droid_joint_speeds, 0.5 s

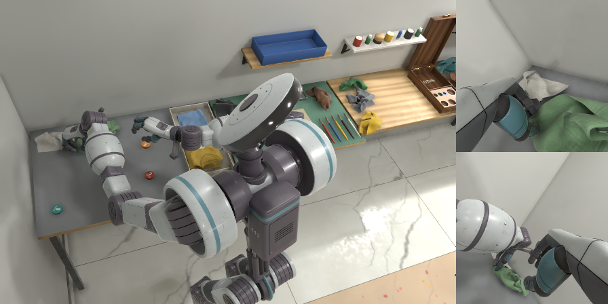R joints 59 38 -72 120 -17 -48 72, 656 66 208, 57 32 -76, 67 37 65, 30, tips 21 33 153, 30 83 154, 6 83 154. L joints 54 10 -17 63 -14 -80 63, 878 286 21, -1 0 -100, -62 -79 1, 18, tips 21 -37 154, 30 -77 155, 6 -75 154. Torso joints 523. Base. Camera -381 511 1531, 45 -42 -78, -58 -81 10

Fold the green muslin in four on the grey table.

[0.00, 0.00, 0.00, 0.00, 0.00, 0.00, 0.00, 0.75, 0.000, 0.000, 0.000, 0.000, 0.000, 0.000, 0.000, 0.000, 0.000, -0.01, -0.01, 0.00, 0.02, -0.01, -0.01, 0.00, 1.00, 0.001, -0.017, -0.001, 0.000, 0.017, 0.000, 0.000, 0.016, 0.000, 0.000, 0.000, 0.000, 0.000]
